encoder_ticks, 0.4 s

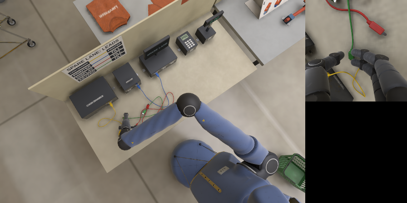R joints 111 -9 -120 85 -71 2 46, 822 190 25, 37 -18 -91, -64 66 -39, 19, tips 0 -46 177, 15 -4 167, -15 -4 167. Torso joints 571. Base. Camera 633 99 1339, 12 -12 -99, -69 -72 1
3316,1949,686,3017,1241,2074,2574,19,0,-46,177,15,-4,167,-15,-4,167,571,0,0,2048

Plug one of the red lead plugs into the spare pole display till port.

3305,1950,683,3014,1245,2063,2571,19,0,-46,177,15,-4,168,-15,-4,167,571,0,0,2048
